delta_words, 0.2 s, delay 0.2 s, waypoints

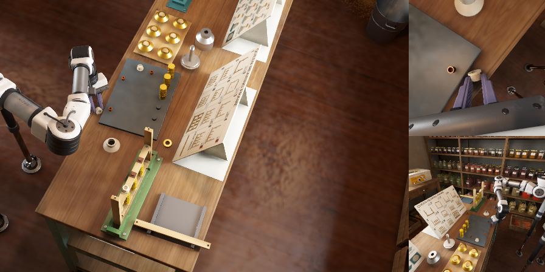R -208 1587 966, 18 93 -31, -86 0 -51, 19. Base. Camera 2404, 10 87 48, 99 -12 0

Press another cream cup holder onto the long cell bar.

R up 12 tipaway 0 close 10 B500500500
